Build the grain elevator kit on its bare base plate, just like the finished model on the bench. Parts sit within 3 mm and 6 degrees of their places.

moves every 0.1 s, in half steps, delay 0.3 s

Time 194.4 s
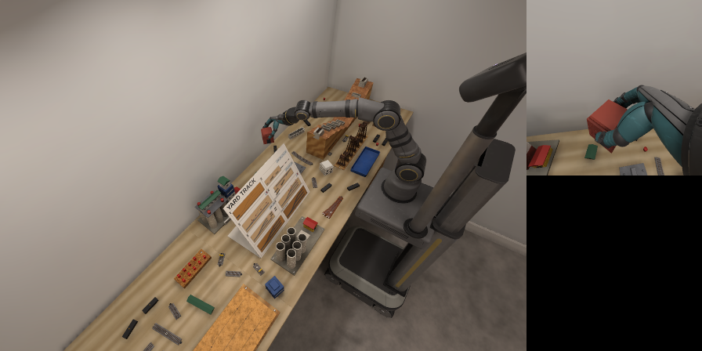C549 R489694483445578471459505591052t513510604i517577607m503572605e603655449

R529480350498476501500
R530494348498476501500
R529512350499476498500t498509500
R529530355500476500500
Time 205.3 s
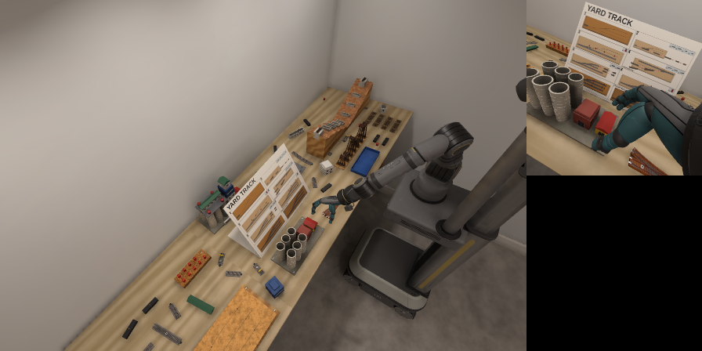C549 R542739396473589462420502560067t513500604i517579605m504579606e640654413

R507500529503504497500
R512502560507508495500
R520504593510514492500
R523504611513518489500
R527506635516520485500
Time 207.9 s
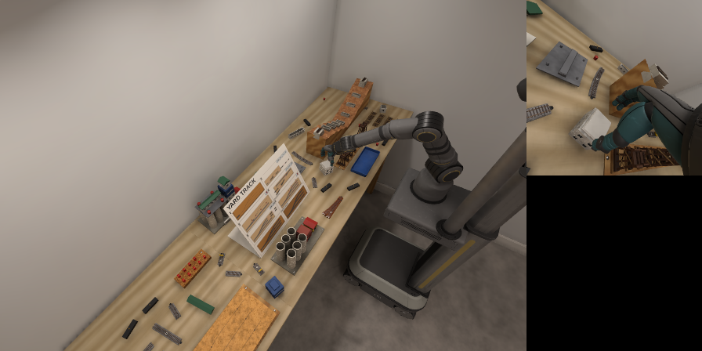C549 R561750487500600500457500590067t513500604i517579605m504579606e629657432

R500554500t500505500i500495500m500496499
R500550500
R501536502t500505500i501495500m500495500
Rt500505500i501495500m500495500
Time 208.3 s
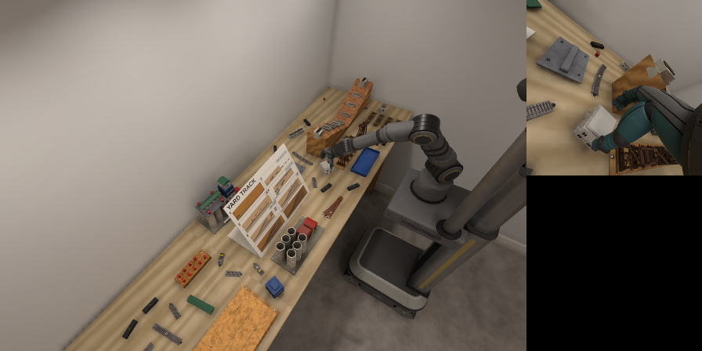C549 R561756487500600500459500591066t513500604i517579605m504579606e624660430

R501506502t500505500i500495500m500495500
Rt500505500i500495500m500495500
Rt500499500i500499500m500495500
Rt500501500i500499500m499500500
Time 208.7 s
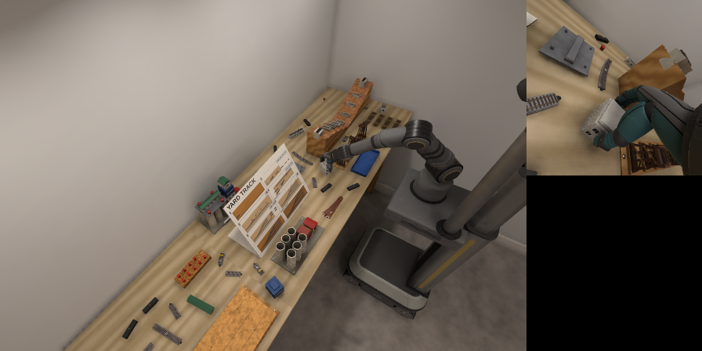C549 R561762487500600500459500591054t513506604i518572605m504573605e621663429

Rt500506500i500497500m500499500
R501500502t500512500i500494500m500499500
R501490502t500513500i500493500m500497500
R501474502t500512499i500492499m500496499
R501458502m500495499
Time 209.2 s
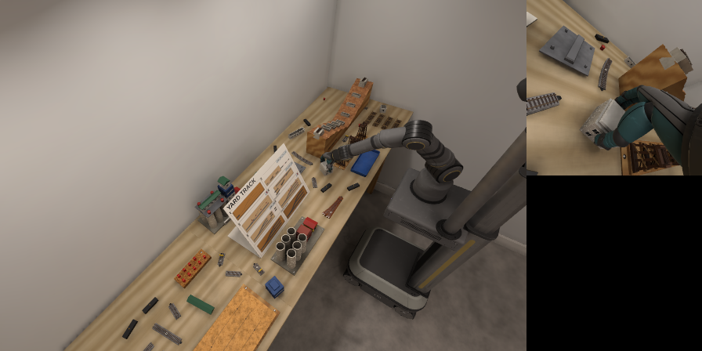C549 R561762487500600500459500591050t513507605i518570605m503571605e621663429

R501452502
R501458502
R501474502
hold
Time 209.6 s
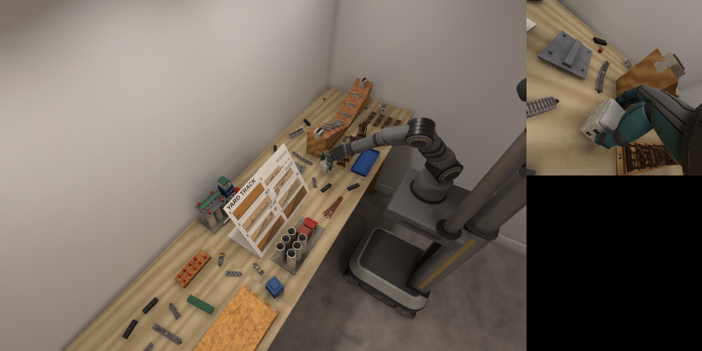C549 R561757487500600500459500591049t512508605i518570605m503570605e625660430

hold
hold
R494490483500498500500
R485480461500494500500
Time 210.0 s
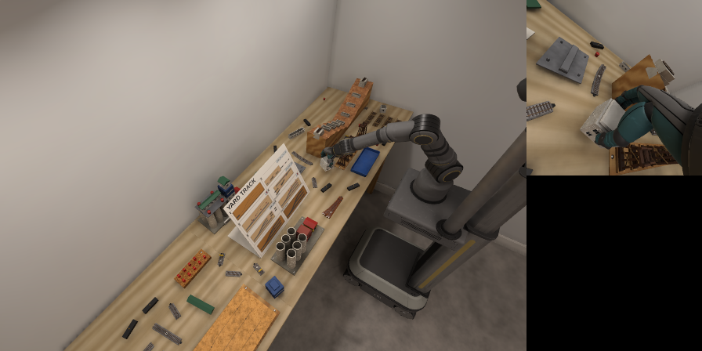C549 R561753487500600500459500591049t512508605i518570605m503570605e627658431

R469460422500488500500
R457448392499482498500
R447442370499478498500
R445446358499476498500
R441454354498476501500
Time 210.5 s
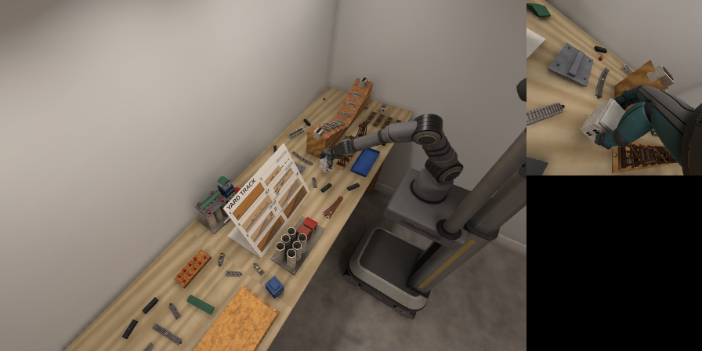C549 R558749479500600500455500589049t512508605i518570605m503570605e630656428

R439466350498476501500
R439478350500478500500t502512499i499493500
R438488348500478500500
R440494347500478500500
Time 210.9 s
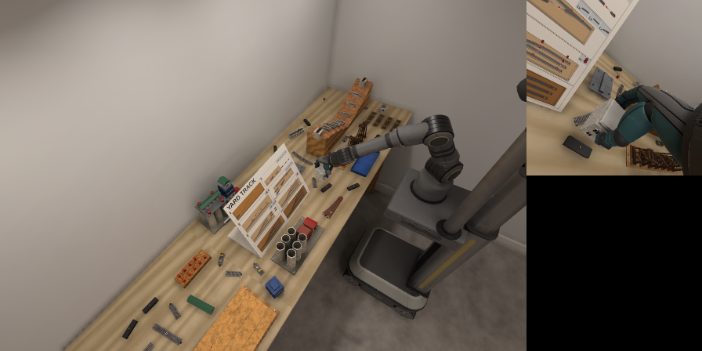C549 R548740454500600500443500582049t512508605i518570605m503570605e632656422

R440496347498478501500
R440496347497478499500
R439496350498478501500
R440500352500478500500
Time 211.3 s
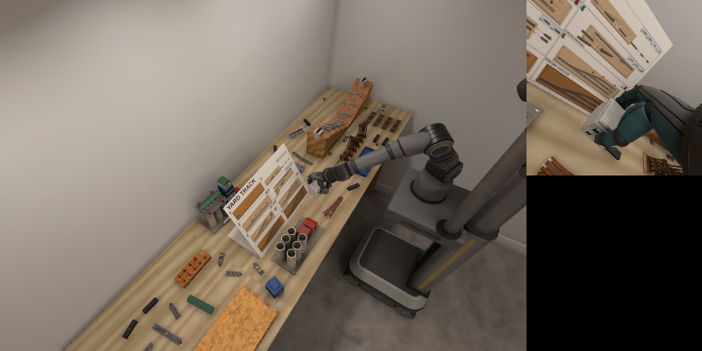C549 R537738427501600501432500574049t514508605i517570605m503570605e627661415

R443504361500478500500t499511499
R460520400
R476534443498490501500
R492530479
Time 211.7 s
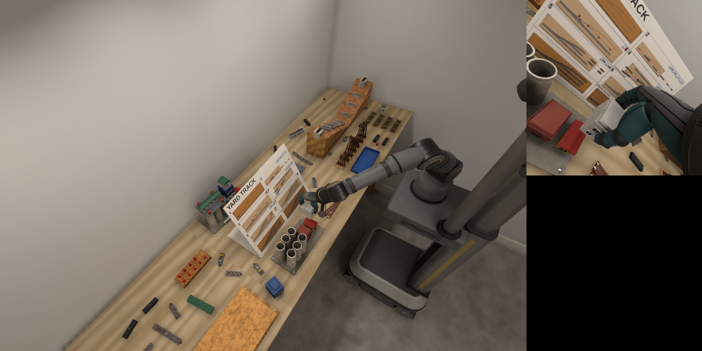C549 R526738400501600501423501564049t514508605i517570605m503570605e619673407

hold
hold
hold
hold
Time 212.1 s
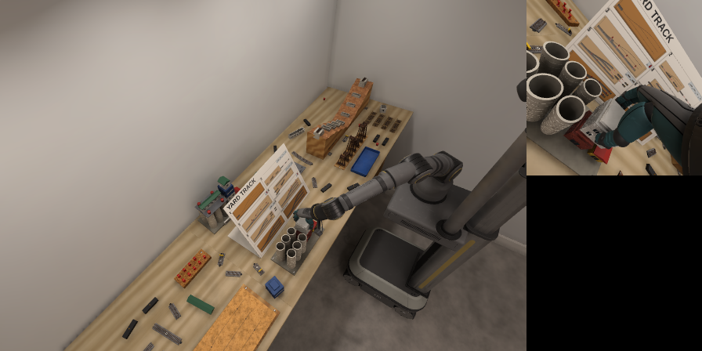C549 R522743390502600500420501560049t513508604i517570605m503570605e616679404

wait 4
R501506502499498503500
R501516502498498505500
R501520502
R501520504
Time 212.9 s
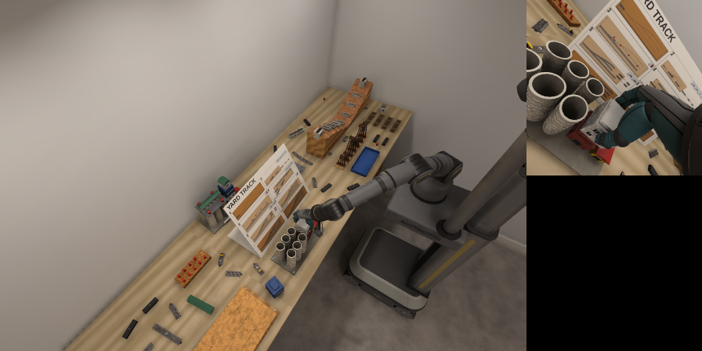C549 R522743390501600500420501560049t513508604i517570605m503570605e616679404

R501518504
R501516504
R501510502
hold
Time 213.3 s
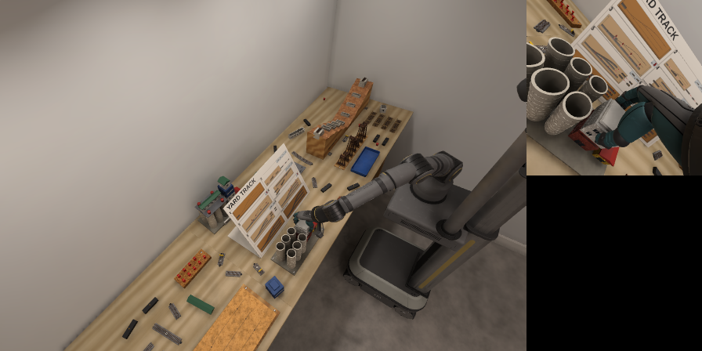C549 R522746390499600499419500559049t513508604i517570605m503570605e616679404

hold
Rt500509500i500494500m500497500
Rt500503500i500498500m500499500
Rt500499500i500501500m500501500
Rt500499500m500501500
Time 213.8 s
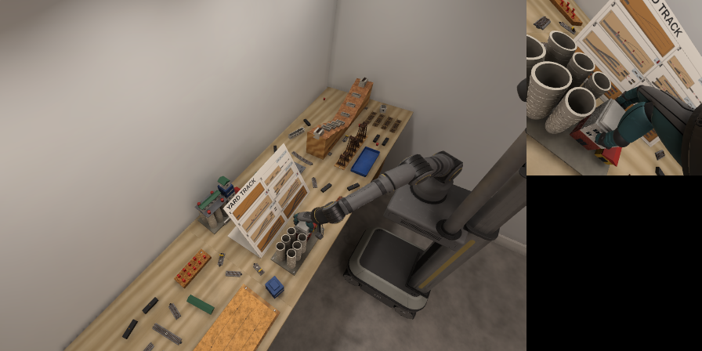C549 R522748390499600499419500559052t512506604i517571605m503572605e616679404

Rt500498500i500502500m500502500
Rt500498500i500503500m500503500
Rt500494500i500506500m500506500
Rt500495500
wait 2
R501496502
R501476502
